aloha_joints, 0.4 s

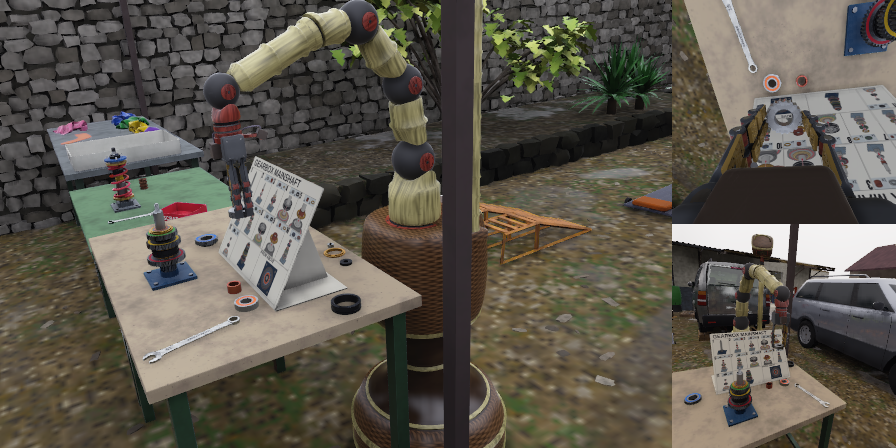R joints -6 8 21 84 1 68 9, 602 64 253, -1 1 -100, -5 -100 -1, 56. Torso joints 106. Base. Camera 985 1333 670, -42 -84 -35, -88 48 -7
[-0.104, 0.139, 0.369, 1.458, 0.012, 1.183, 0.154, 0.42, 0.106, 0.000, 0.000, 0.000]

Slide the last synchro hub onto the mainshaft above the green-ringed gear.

[0.044, 0.265, 0.323, 1.314, 0.002, 1.243, 0.010, 0.35, 0.106, 0.000, 0.000, 0.000]
